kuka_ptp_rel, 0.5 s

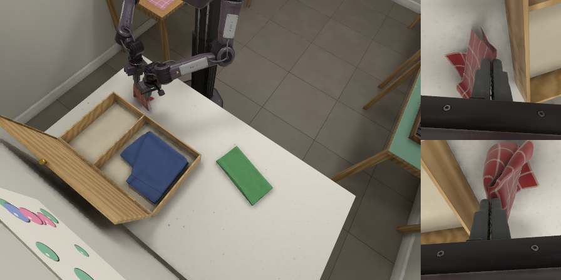R joints 16 19 -41 90 -50 -68 19, 457 -59 148, 27 6 -96, -93 29 -24, 2. L joints 24 17 -39 79 -61 -55 -11, 490 47 147, 18 -20 -96, 93 -28 23, 2. Torso joints 944. Base. Camera 937 681 1208, -39 -19 -90, -59 80 9

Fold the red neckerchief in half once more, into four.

R: PTP_REL {A1 2.65, A2 0.31, A3 -1.06, A4 -2.70, A5 0.83, A6 2.66, A7 -3.10}
R: GRIP(3.2)
L: PTP_REL {A1 1.05, A2 -0.82, A3 -0.25, A4 -2.14, A5 2.58, A6 0.09, A7 -0.27}
L: GRIP(0.3)
